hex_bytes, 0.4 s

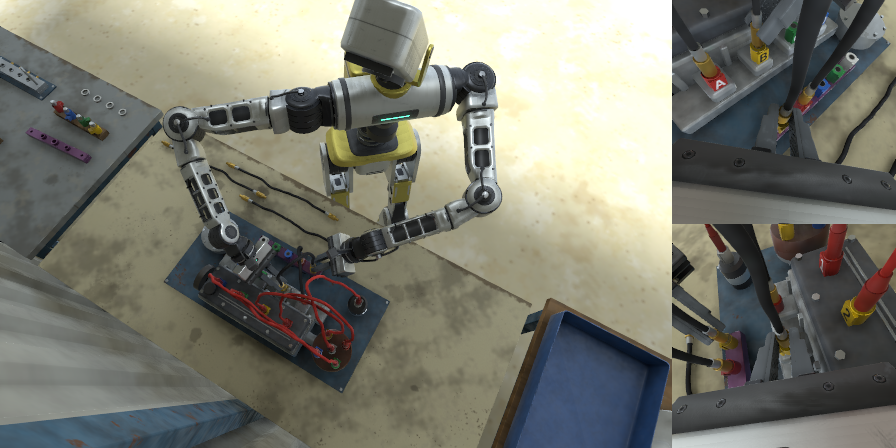R -151 1078 268, 62 65 -44, -58 0 -81, 14. L -53 1097 327, -75 65 -10, -13 0 99, 14. Base. Camera 1176, 0 92 38, 100 -1 0

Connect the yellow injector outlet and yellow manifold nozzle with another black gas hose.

7337FF88C80C7AD81AFF873D7F08A67EB7AC7E6FFF800800800
